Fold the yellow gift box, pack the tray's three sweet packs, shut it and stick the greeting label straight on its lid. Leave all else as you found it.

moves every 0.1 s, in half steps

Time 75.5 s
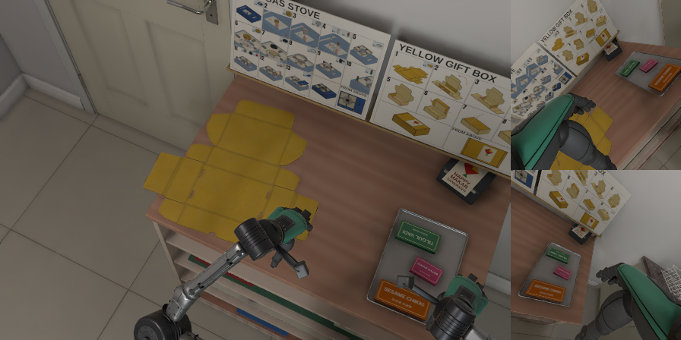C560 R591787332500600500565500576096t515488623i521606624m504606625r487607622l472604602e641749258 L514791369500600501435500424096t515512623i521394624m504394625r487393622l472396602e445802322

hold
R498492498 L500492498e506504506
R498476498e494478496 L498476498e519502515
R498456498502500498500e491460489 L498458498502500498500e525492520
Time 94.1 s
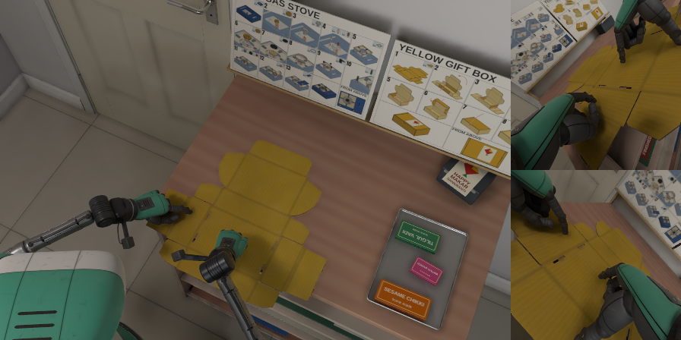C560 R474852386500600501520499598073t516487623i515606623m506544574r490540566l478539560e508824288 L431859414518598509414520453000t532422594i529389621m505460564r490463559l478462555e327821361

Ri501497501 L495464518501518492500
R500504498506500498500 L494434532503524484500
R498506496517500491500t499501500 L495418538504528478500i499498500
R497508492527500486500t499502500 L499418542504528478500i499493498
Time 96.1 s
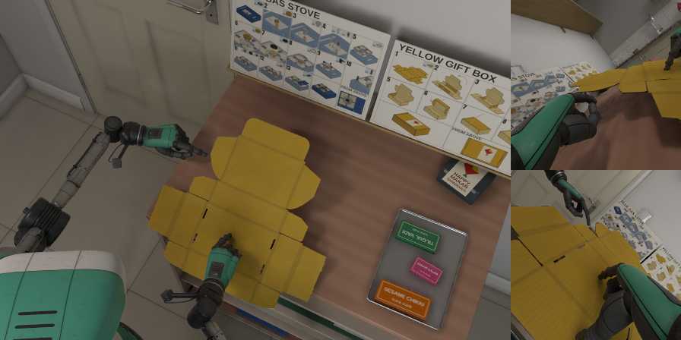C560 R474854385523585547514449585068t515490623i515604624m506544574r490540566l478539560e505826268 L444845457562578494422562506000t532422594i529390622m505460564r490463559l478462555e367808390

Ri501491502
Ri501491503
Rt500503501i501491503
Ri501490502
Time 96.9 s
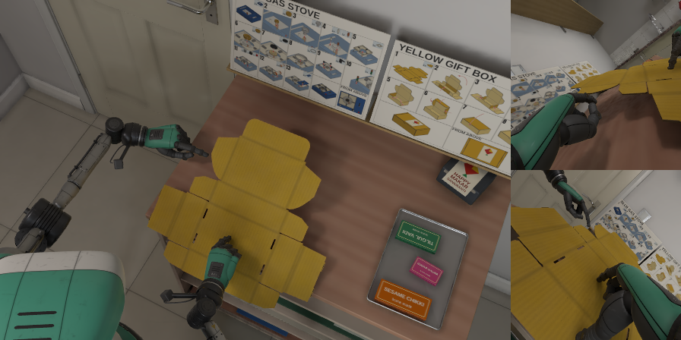C560 R474853384523585547514449585065t515490623i515597626m506544574r490540566l478539560e505826268 L447846456563578494423563505000t532422594i529390622m505460564r490463559l478462555e368808389

L569524483
L576520479
L576518473
L574516473i500499499
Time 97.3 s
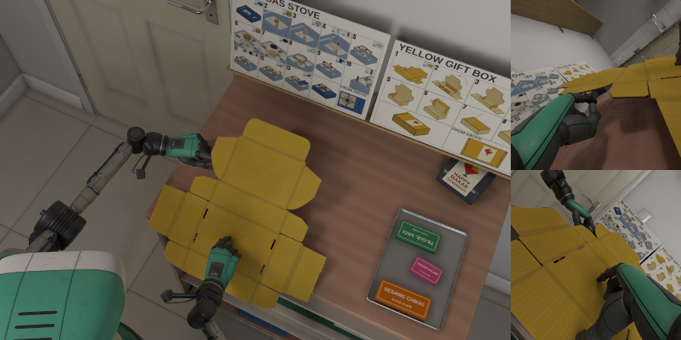C560 R474853385523585547514449585065t515490622i515597626m506544574r490540566l478539560e505826268 L462851452564577495424564506000t532422594i528391622m505460564r490463559l478462555e377809388

R504504504488502505500e511496517 L552510480
R505502508473502512500 L525504492
R507502511465500518500 L504506498
R507502511463500517500 L500506498
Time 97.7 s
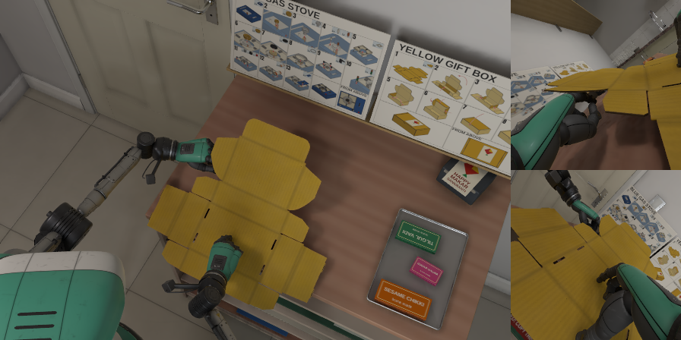C560 R474852385516593533517464592064t515491622i515596626m506544574r490540566l478539560e507825273 L466852449564577495424564506000t532422594i529390621m505460564r490463559l478462555e381809387

R507504509461500517500 L498504498
R507506509459502519500t500500501 L498502500i501500500
R505508508459502519500t500498501i501496501 L500504500
R505508508459502519500t500497500 L500504498
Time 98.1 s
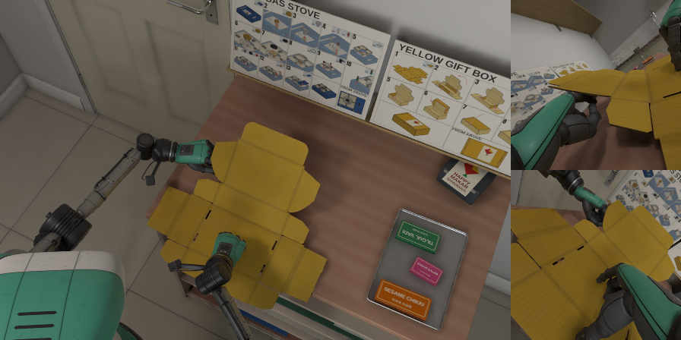C560 R474851386504599510520489597065t515490623i515596626m506544574r490540566l478539560e508824282 L466853449564577495424564506000t532422594i529391621m505460564r490463559l478462555e380810386

R504510506461500515500
R504510504465500510500t500498500 L500500496500500500500
R500510500476500504500i501497501 L495480486500508500500
L486454473500520500500i500499500
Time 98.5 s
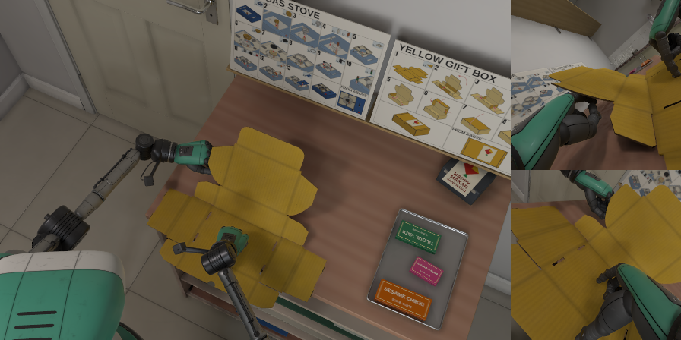C560 R474850386498600495520506598067t515487623i515595626m506544574r490540566l478539560e508824291 L465851447564576493424565509000t532422594i529391621m505460564r490463559l478462555e379811386

L479442460502526502500e460504505
Ri502498500 L475446450502528502500e456508503
Ri502499500 L472460440500524500500e451520491
Ri502499500 L469470434498518500500e445528480
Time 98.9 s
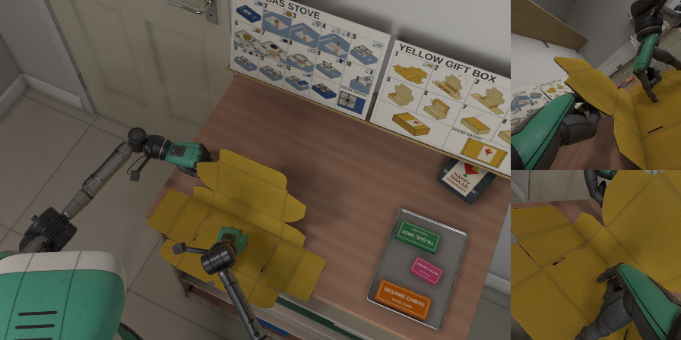C560 R474850386498600495521506598067t515488623i515596626m506544574r490540566l478539560e508824291 L460840436562577482426564522000t532422594i528390622m505460564r490463559l478462555e370813386

L465488427498510500500i501499499e432536467
L463498423
L461514421
Ri502499501 L463524425t501499500
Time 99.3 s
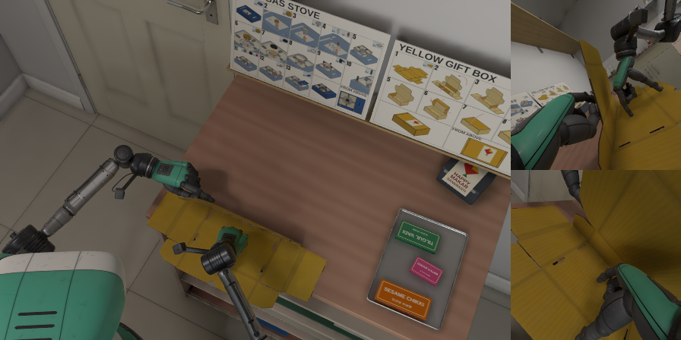C560 R474850386498600495521506598067t515488623i515596626m506544574r490540566l478539560e508824291 L453841420561577481427564524000t532422595i529389621m505460564r490463559l478462555e356821377

Ri502498501 L476522448i499501500
L491510479
L509494521500498500500t502500500i500501501
Ri503498500 L522480554500492500500t502501500i501502501
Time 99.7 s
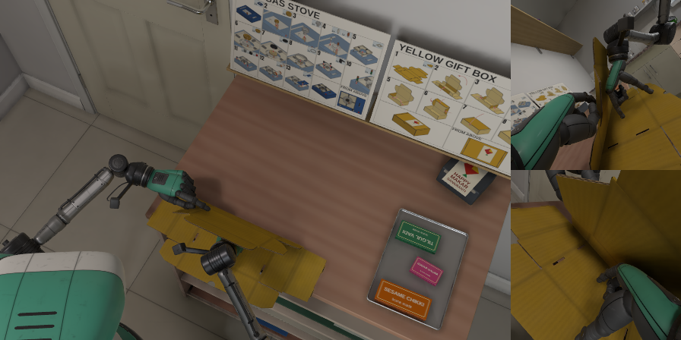C560 R474850386498600495521505598067t515488623i515597626m506544574r490540566l478539560e508824291 L451841418561577481427564523000t533421594i528390621m505460564r490463559l478462555e351823373

Ri503499500 L531478574500486500500i501501501
L530488580500484500500
L530504580500484500500i500499500
R500516498 L530516580500484500500t500501501
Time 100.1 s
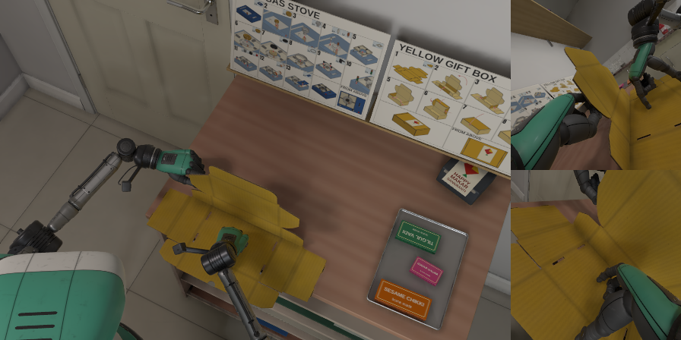C560 R474850386498600495521506598068t515488623i516597626m506544574r490540566l478539560e508824291 L457840434563576487425564515000t534422594i529390622m505460564r490463559l478462555e360820380

Ri502498501 L529532576500484500500
Ri502497501 L525542572502486500500t499501501
R500508498492498501500 L500532554502490500500t499500500
R502498498492496501500i502497501 L472508534
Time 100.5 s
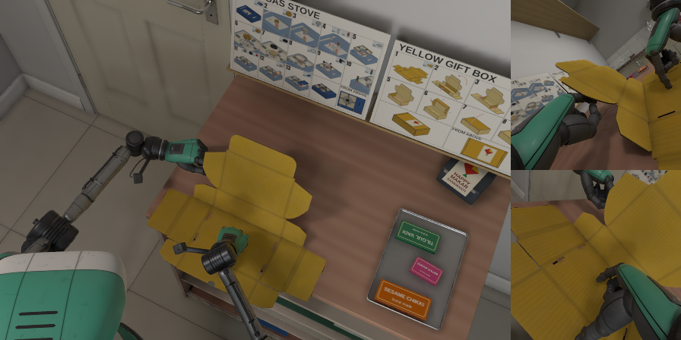C560 R474850386498600494520507598068t515488623i516597626m506544574r490540566l478539560e508824292 L459846446564576492424565509000t533422595i529390622m505460564r490463559l478462555e371815384

R508486499492484503500 L448494524
R514478497496472504500i501496501 L445488518e464494505
R524476498498464504500i499505499 L445488518
R534480496500462504500i498510497e537468487 L447488516500498500500
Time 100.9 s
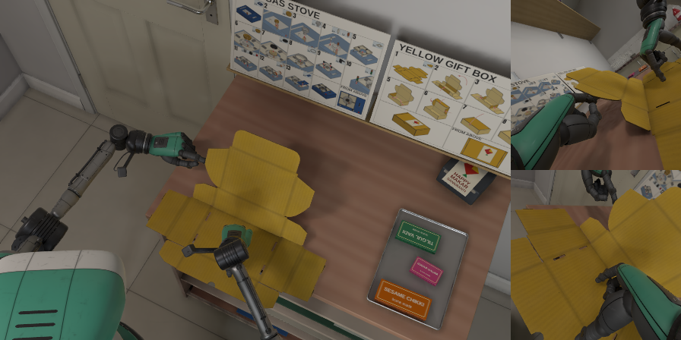C560 R478847385498600491500509600068t515488623i517597626m506544574r490540566l478539560e512821291 L448844450564576493424564509000t533422595i529390622m505460564r490463559l478462555e364814385

R540488497500462506500i498510497 L443488510496490506500
R544494497502462506500i499506498 L440486500491478513500
R544498497502464506500 L439484480489470517500
R544500497502464504500 L447480460487468517500
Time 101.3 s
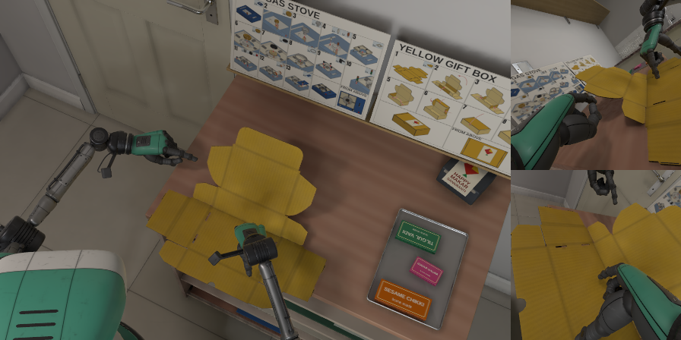C560 R487845385497600491474508596072t515488623i516605624m506544574r490540566l478539560e518815288 L436841449558582498418557493000t533422595i529390622m505460564r490463559l478462555e350816381

R544502499500464504500 L460482443487468517500
R546502501500462504500 L473484432487468517500
R546502503502462506500 L483486425487468517500
R544502503502462506500 L489484421487470515500
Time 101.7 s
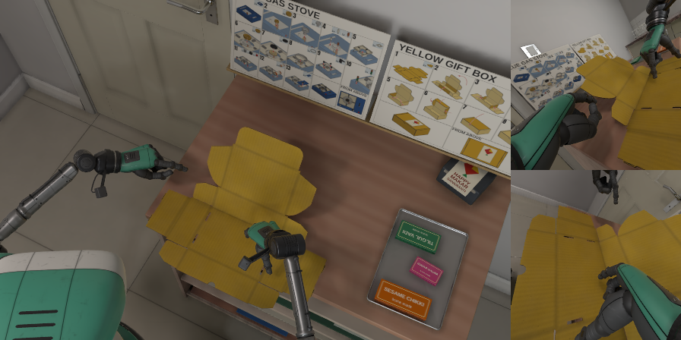C560 R496846385496599491449506586072t515488623i516605624m506544574r490540566l478539560e521811288 L430837436547588504416546469000t533422595i529390622m505460564r490463559l478462555e329814372

R540506503502464504500 L491482421487470515500
R536512504502464504500 L493484421487470517500
R526520504502474502500 L493484423487468517500
R512526503500486502500 L495484425487468517500
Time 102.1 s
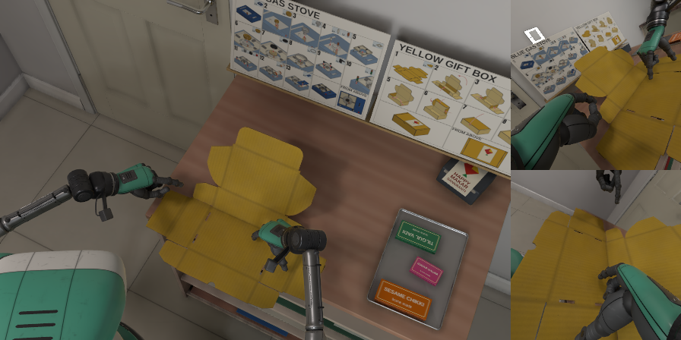C560 R502849386495599491432503573072t515488623i516605624m506544574r490540566l478539560e521810292 L428834420536593505421533449000t533422595i529390622m505460564r490463559l478462555e318808368

R502532500 L495482427489468517500
R500536500500498500500 L495482431489468515500
R500528500 L497486452491476511500
Ri499500500
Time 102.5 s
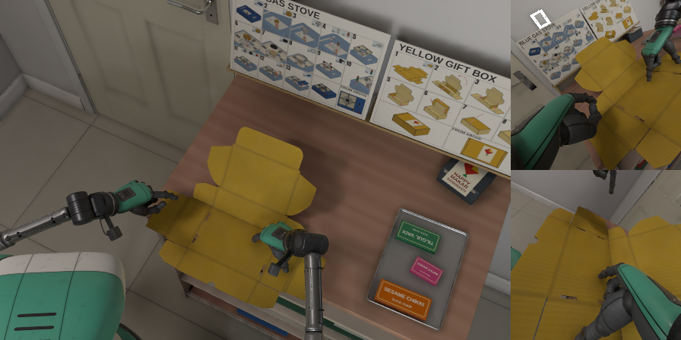C560 R502852386494600493431501572072t515488623i516606623m506544574r490540566l478539560e520811292 L427831407526596505430523433000t533422595i529390622m505460564r490463559l478462555e319811364

R498522500
L500504506
L500502504
hold
Rt499501501i498500500
